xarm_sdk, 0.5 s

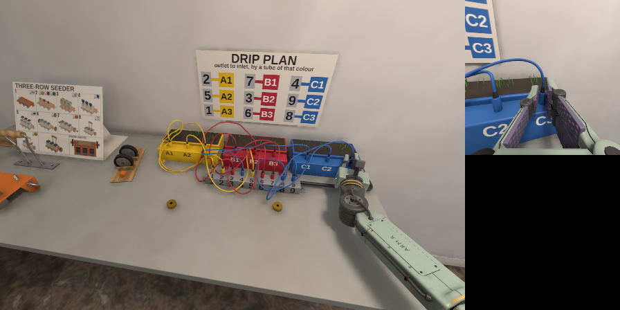R 865 -317 86, 97 -26 -4, -26 -97 2, 12. Base. Head 9 38. Camera 242 13 550, 78 12 -62, 16 -99 0
arm.set_servo_cartesian([864.6, -317.3, 86.3, 149.1, -87.5, 15.9])
arm.set_gripper_position(87)
base.move(0.0, 0.0, 0.0)
head.move(9.1, 38.1)

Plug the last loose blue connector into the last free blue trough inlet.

arm.set_servo_cartesian([856.2, -314.3, 91.0, 144.5, -87.9, 20.6])
arm.set_gripper_position(157)
